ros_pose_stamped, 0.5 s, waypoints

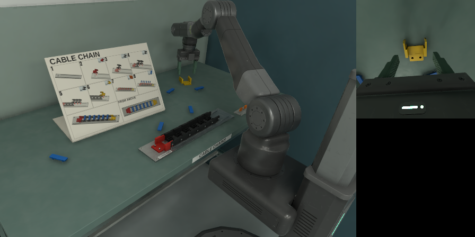R 728 -271 63, 0 0 -100, -35 -94 -1, 76. Base. Camera -262 686 593, 63 -59 -52, -65 -76 8
pose: {position: {x: 0.7283, y: -0.2712, z: 0.0627}, orientation: {x: -0.984, y: 0.177, z: -0.001, w: 0.003}}
gripper: {position: 0.0758}
base: {forward: 0.0000, left: 0.0000, turn_left: 0.000}

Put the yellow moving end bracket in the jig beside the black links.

pose: {position: {x: 0.7273, y: -0.2709, z: 0.0432}, orientation: {x: -0.984, y: 0.177, z: -0.001, w: 0.003}}
base: {forward: -0.0001, left: 0.0001, turn_left: 0.000}
